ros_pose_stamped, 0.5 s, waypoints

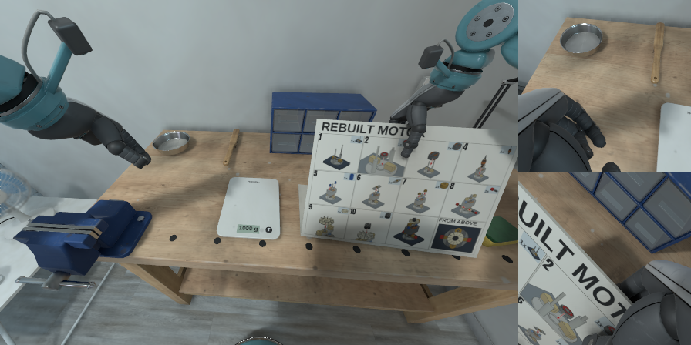R 486 -323 243, -54 6 -84, 84 -3 -55, 7, tips 17 35 124, 21 57 124, 5 57 122. L 412 201 267, -7 -58 -81, -76 -50 42, 11, tips 18 -28 106, 18 -66 108, 6 -43 75. Base. Head 0 43. Camera 168 0 474, 73 0 -68, 0 -100 0
right_pose: {position: {x: 0.4862, y: -0.3229, z: 0.2432}, orientation: {x: -0.692, y: -0.663, z: 0.184, w: 0.218}}
right_gripper: {position: 0.0071}
right_thumb: {thumb_x: 0.0169, thumb_y: 0.0349, thumb_z: 0.1239}
right_index: {index_x: 0.0215, index_y: 0.0572, index_z: 0.1239}
right_middle: {middle_x: 0.0048, middle_y: 0.0567, middle_z: 0.1224}
left_pose: {position: {x: 0.4119, y: 0.2007, z: 0.2670}, orientation: {x: 0.861, y: -0.406, z: 0.097, w: 0.290}}
left_gripper: {position: 0.0110}
left_thumb: {thumb_x: 0.0178, thumb_y: -0.0283, thumb_z: 0.1060}
left_index: {index_x: 0.0176, index_y: -0.0655, index_z: 0.1077}
left_middle: {middle_x: 0.0063, middle_y: -0.0431, middle_z: 0.0745}
base: {forward: 0.0000, left: 0.0000, turn_left: 0.000}
head: {pan: 0.000, tilt: 0.750}

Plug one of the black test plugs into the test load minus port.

right_pose: {position: {x: 0.5143, y: -0.3254, z: 0.3076}, orientation: {x: -0.696, y: -0.667, z: 0.171, w: 0.202}}
right_gripper: {position: 0.0467}
right_thumb: {thumb_x: 0.0154, thumb_y: 0.0157, thumb_z: 0.1241}
right_index: {index_x: 0.0213, index_y: 0.0772, index_z: 0.1251}
right_middle: {middle_x: 0.0037, middle_y: 0.0771, middle_z: 0.1246}
left_pose: {position: {x: 0.4120, y: 0.2009, z: 0.2668}, orientation: {x: 0.861, y: -0.406, z: 0.097, w: 0.290}}
left_gripper: {position: 0.0109}
left_thumb: {thumb_x: 0.0180, thumb_y: -0.0285, thumb_z: 0.1063}
left_index: {index_x: 0.0176, index_y: -0.0657, index_z: 0.1077}
left_middle: {middle_x: 0.0063, middle_y: -0.0431, middle_z: 0.0746}
base: {forward: -0.0002, left: 0.0000, turn_left: 0.000}
